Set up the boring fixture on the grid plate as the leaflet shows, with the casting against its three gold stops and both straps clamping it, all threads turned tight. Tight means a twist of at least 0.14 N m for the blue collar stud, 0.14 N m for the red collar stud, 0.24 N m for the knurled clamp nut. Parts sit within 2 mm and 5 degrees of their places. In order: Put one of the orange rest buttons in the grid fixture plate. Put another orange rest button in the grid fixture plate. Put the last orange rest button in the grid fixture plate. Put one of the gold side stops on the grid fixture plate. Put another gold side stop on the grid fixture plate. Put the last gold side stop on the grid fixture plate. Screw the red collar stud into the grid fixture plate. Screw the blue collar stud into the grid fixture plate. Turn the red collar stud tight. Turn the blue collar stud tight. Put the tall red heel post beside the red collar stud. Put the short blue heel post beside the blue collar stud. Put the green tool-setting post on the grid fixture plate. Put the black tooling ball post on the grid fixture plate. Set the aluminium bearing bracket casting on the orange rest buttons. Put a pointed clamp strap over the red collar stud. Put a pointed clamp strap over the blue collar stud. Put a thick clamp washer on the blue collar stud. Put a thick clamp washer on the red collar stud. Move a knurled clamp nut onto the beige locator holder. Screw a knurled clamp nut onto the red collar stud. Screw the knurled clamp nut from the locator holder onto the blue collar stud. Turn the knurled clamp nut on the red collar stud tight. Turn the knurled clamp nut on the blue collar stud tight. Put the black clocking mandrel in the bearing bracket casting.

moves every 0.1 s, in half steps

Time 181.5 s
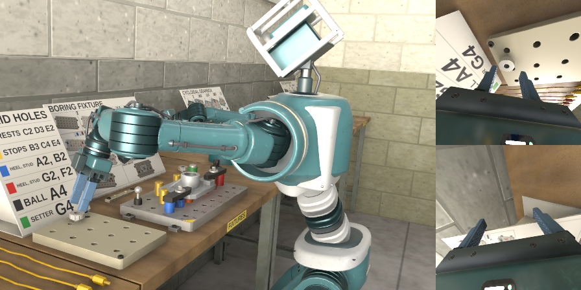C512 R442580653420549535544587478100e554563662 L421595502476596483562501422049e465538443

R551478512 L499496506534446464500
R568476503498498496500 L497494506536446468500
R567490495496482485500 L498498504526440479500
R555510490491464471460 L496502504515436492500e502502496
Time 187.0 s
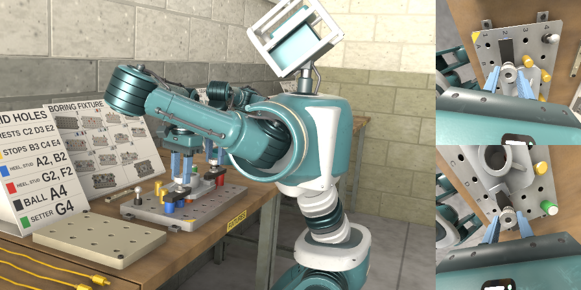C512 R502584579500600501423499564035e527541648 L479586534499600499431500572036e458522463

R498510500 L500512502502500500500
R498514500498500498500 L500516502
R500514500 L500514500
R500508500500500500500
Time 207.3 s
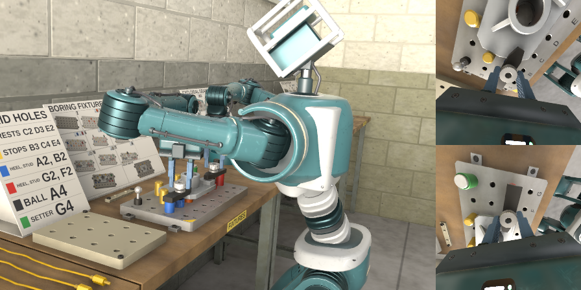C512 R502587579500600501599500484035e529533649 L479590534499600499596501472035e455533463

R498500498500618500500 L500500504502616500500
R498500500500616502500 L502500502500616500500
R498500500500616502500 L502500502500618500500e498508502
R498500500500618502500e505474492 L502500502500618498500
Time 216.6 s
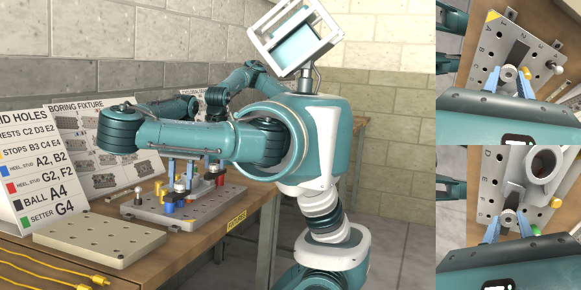C512 R502588579501600501400501495036e533517645 L479590534499600500402499521035e453541464

hold
hold
R498500500500502500510 L500500500500500500511
hold
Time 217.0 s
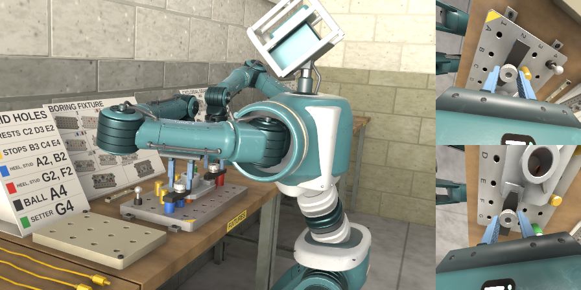C512 R502588579501600500400501500043e533517645 L479590534499600500402499521042e453541464

hold
hold
R500498500 L500498500
R500484500500494500500 L500484500500496500500
R499468506500486502500 L498462498500486500500
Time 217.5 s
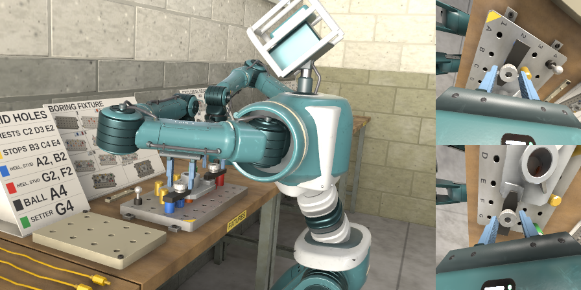C512 R502587579501600501400501499046e533516645 L479589534499600500402499520046e453541464

R502466532500460502500 L493434489500462500500e509462487
R503474563500436500488 L484416478500436500500e517454472
R505486581500422498500 L470420459500422500500e528462447
R505496587500420500500 L457438437500418500500e538480426
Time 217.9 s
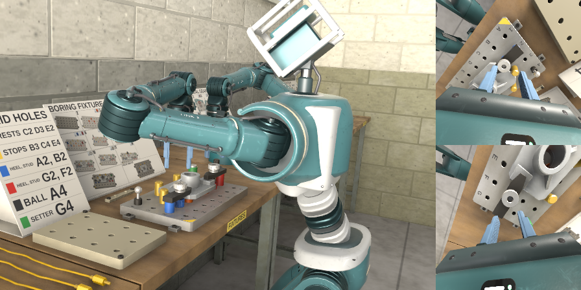C512 R503581590501600500408501461035e542519653 L476574530499600500402499481046e457533458

R505498587500418500500 L446464420500418500500
R504500591502418500500 L441484413500418500540
R502500591502418500500 L439496411498418500540
R502500589500420500500e561528527 L439500411498418500540
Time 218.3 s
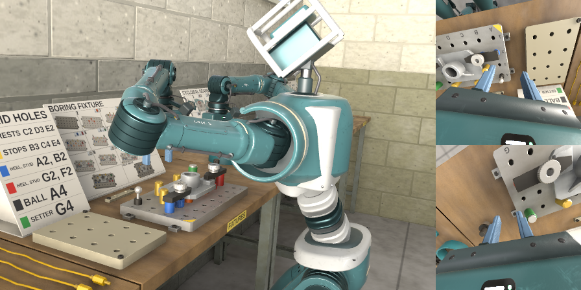C512 R503581609501600500445501417034e556528662 L465569512500600501430500429059e467536440

R504500589500420500500e560524521 L439500413498420500540
R504502591502418500500e558524518 L443502415498424500532
R504502589502418500500e551524514 L459508437498440500500
R505506587502418500500e547524511 L474514463500458502500
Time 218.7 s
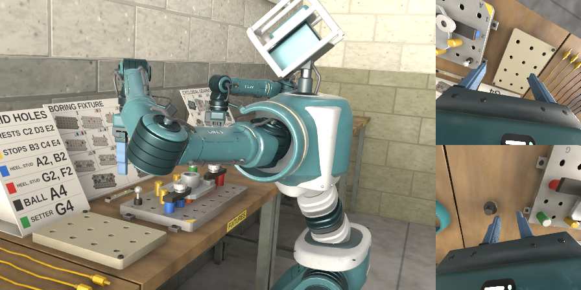C512 R504581627501600500499500400034e568533666 L454569496500600501475501403095e477541429

R504526577500418500500e539526508 L488512485498480502500
R503548561500422500500
R500554534500442500500 L498502500500500500500
R500544514502466500500
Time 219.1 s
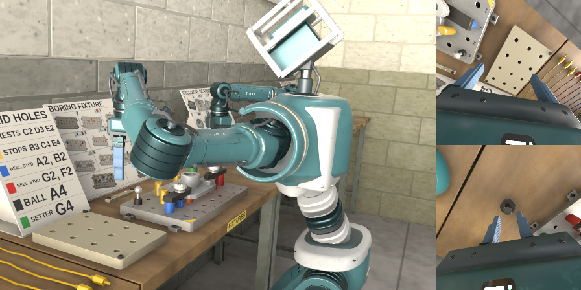C512 R505589640501600500549500413034e574538667 L452571494500600500484500401100e478542428

R500524502502484500500
hold
hold
R500500500
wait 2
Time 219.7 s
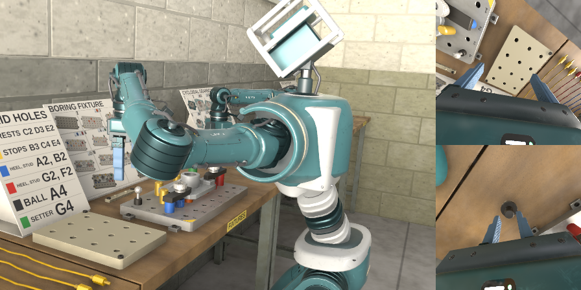C512 R505592640501600501555500416034e574540667 L452571494500600500484500401100e478542428

R500510498
R500522498
R502532498
R500534500
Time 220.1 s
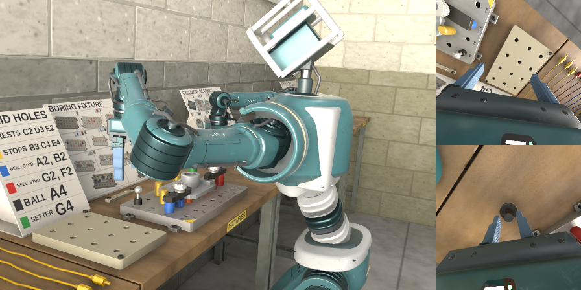C512 R505597640501600501555500416034e574541667 L452571494500600500484500401100e478542428

R500528500
R500520500500500500478
hold
hold
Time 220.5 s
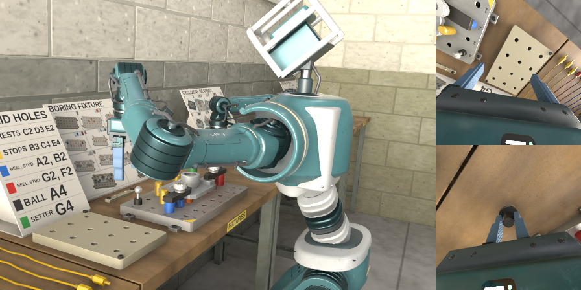C512 R505601640501600501555500416022e574542668 L452571494500600500484500401100e478542428

hold
R500500500
hold
R500498500
R500482500500494500500
R498460498500484500500
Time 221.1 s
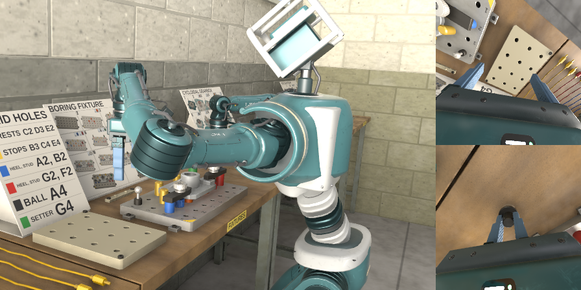C512 R505599640501600501557500418021e574542668 L452571494500600500484500401100e478542428

R495424487500462500500
R493398473500442500500e481460494
R486390446500426500500e461450490
R481404419500420500500
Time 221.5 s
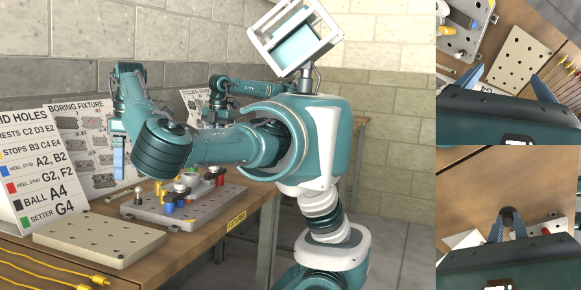C512 R503579632501600501586500450021e570535666 L452571494500600500484500401100e478542428

R475434395500420500500
R471460378500420500500
R468482370500418500500e398470461
R468494370498418500500e395476450
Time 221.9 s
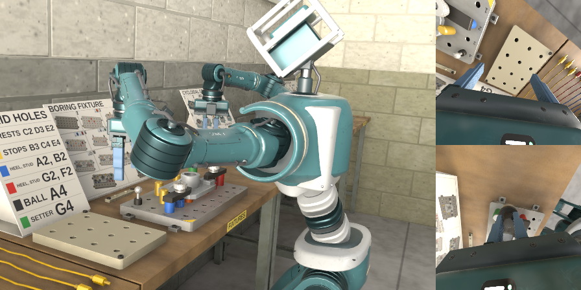C512 R497572607500600502600500506021e551528660 L452571494500600500484500401100e478542428

R468498368498420500500e394484442
R466500366498420500500e391488430
R466498368500420500500e396490418
R466498368500420502500e403494411
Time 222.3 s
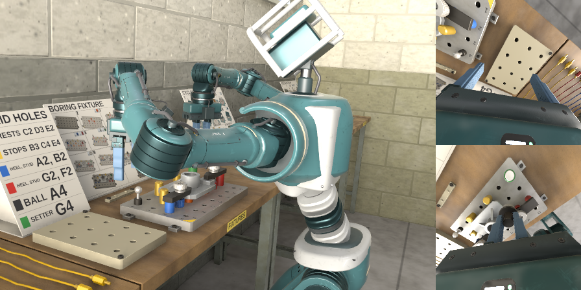C512 R490572580501600502580499560021e529525646 L452571494500600500484500401100e478542428

R470500374498424502500e415500408
R472502386498430500500e429502412
R482514426500452500500
R490526467500474502500
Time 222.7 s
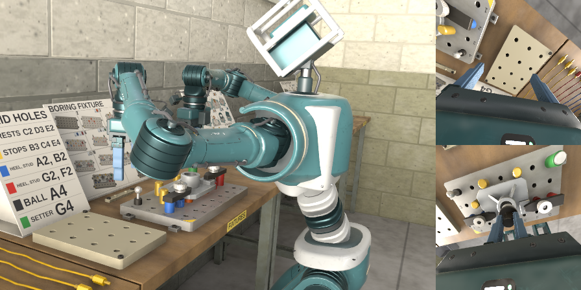C512 R485574560500600502547499588021e514525629 L452571494500600501484500401100e478541428

R497522494498490502500
R498506502498498500500
hold
R500498500
hold
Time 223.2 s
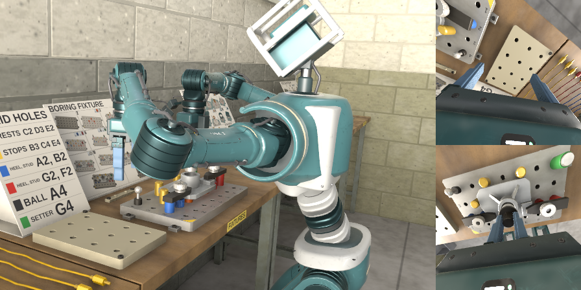C512 R485576560500600501545499589021e513527628 L452571494500600500484500401100e478541428

hold
hold
R500504500
R500512500
R500522500
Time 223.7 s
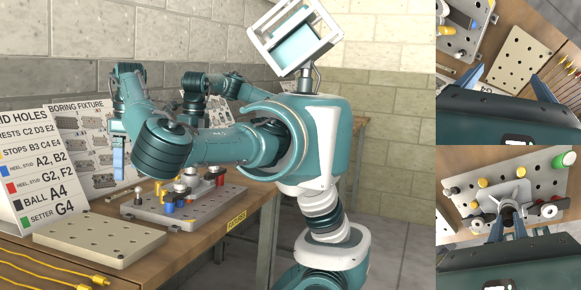C512 R485578560500600501545500589021e513528629 L452571494500600500484500401100e478541428

R500528500
R500532500
R500530500
R500520500
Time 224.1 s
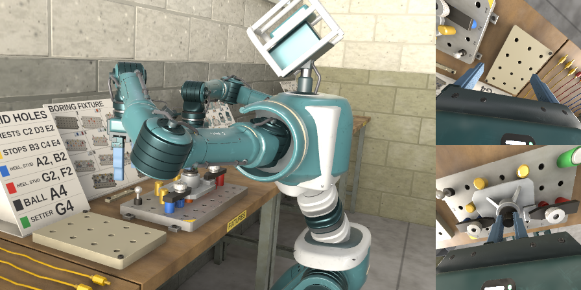C512 R485584560500600501546499589021e513531629 L452571494500600500484500401100e478541428

R500512500
hold
hold
hold
R500498500500500500500
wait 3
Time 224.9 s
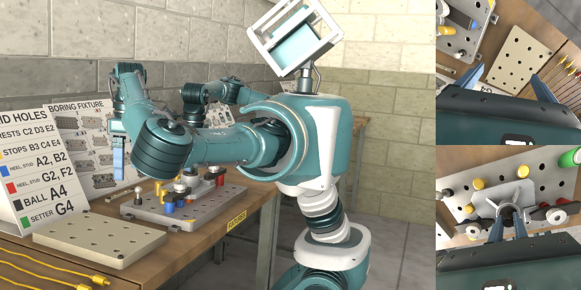C512 R485585560500600501546499589021e512532629 L452571494500600500484500401100e478541428

R500500500500500500511
hold
hold
hold
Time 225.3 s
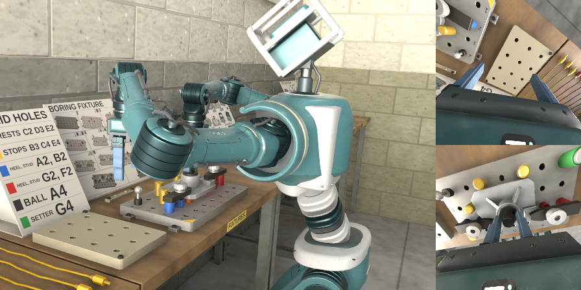C512 R485585560499600501546499589032e512532629 L452571494500600501484500401100e478541428

R500496500
R500484500
R504464502
R509436513
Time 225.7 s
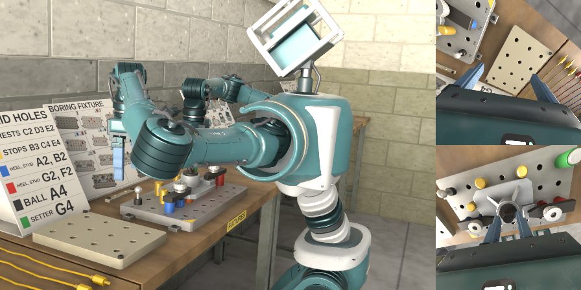C512 R486580560500600501546499589032e513530629 L452571494500600501484500401100e478541428

R518426536
R532444572500502498500
R545472600500504498540
R552490612500504500540
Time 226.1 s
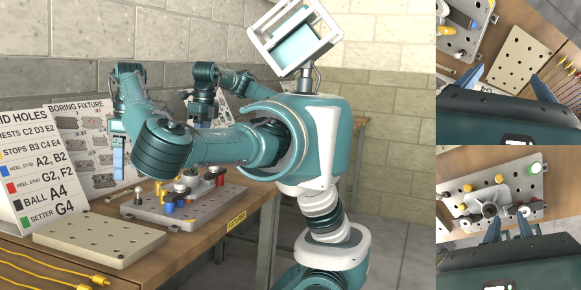C512 R493570576500600501547500588039e522526640 L452571494500600501484501401100e478541428

R556498613500502500540e593514589
R556502615500502498540e603518584
R556502617502504498540e611522574
R554502615502504498538e614524563
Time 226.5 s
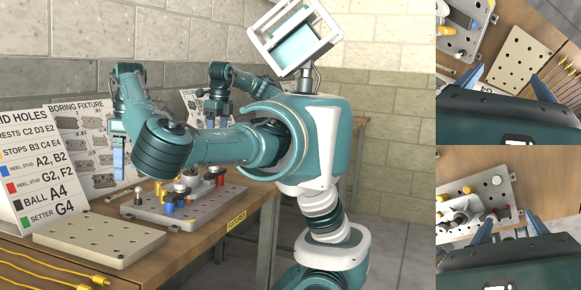C512 R504570599500600501549500587075e543530657 L452571494500600501484501401100e478541428

R554500615
R554500613500502498500
R554502613
R551502606500502500500
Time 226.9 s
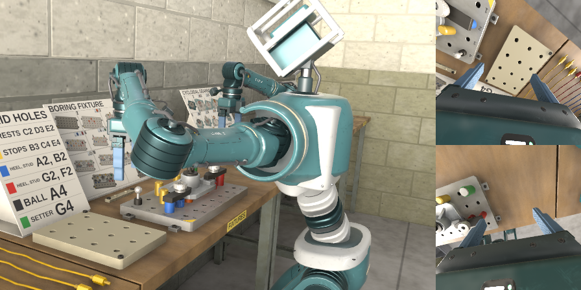C512 R516570622500600500550500587100e568537666 L452571494500600501484501401100e478541428

R543504587
R528512557502502498500
R513514530502502498500 L500500500
hold
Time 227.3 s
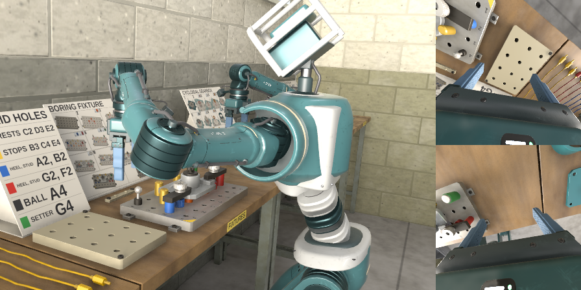C512 R521572633500600500551500586100e582541667 L452571494500600501484501401100e478541428

hold
hold
hold
hold
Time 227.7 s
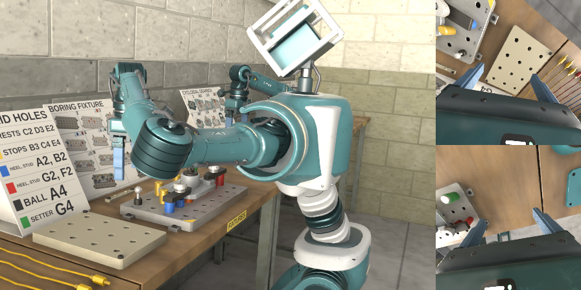C512 R521572633501600501551499586100e582541667 L452571494500600500484500401100e478541428

hold
hold
hold
hold
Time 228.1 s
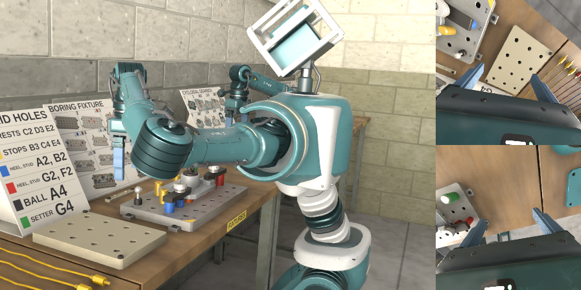C512 R521572633501600501551499586100e582541667 L452571494500600500484500401100e478541428

done
